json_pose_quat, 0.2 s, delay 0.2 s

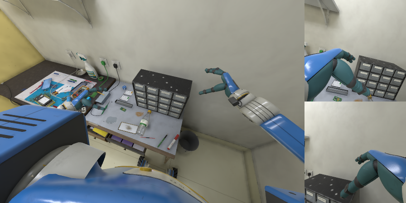R 554 -108 1170, 36 76 -54, 87 -7 49, 96, tips 15 -12 123, 21 106 124, 4 106 125. L 376 381 1067, 45 -77 -46, -89 -36 -27, 96, tips 15 11 123, 21 -105 124, 4 -105 125. Base. Head 17 53. Camera 123 23 1501, 58 18 -80, 30 -95 0
{"right": {"position": [0.554, -0.108, 1.170], "rotation": [0.122, -0.563, -0.672, -0.465], "gripper": 0.096, "thumb": [0.015, -0.012, 0.123], "index": [0.021, 0.106, 0.124], "middle": [0.004, 0.106, 0.125]}, "left": {"position": [0.376, 0.381, 1.067], "rotation": [0.187, 0.668, -0.533, 0.484], "gripper": 0.096, "thumb": [0.015, 0.011, 0.123], "index": [0.021, -0.105, 0.124], "middle": [0.004, -0.105, 0.125]}, "base": [0.000, 0.000, 0.000], "head": [0.302, 0.918]}

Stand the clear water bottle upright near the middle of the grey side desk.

{"right": {"position": [0.549, -0.128, 1.153], "rotation": [0.021, -0.480, -0.754, -0.449]}, "left": {"position": [0.384, 0.342, 1.033], "rotation": [0.183, 0.588, -0.664, 0.425]}, "head": [0.301, 0.919]}
